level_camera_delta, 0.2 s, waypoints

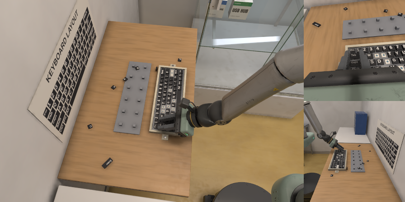R 32 766 340, -79 60 10, 13 0 99, 24. Base. Camera 1652, -1 87 49, 100 1 0

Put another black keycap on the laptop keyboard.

R500503500500500500510 B500500500
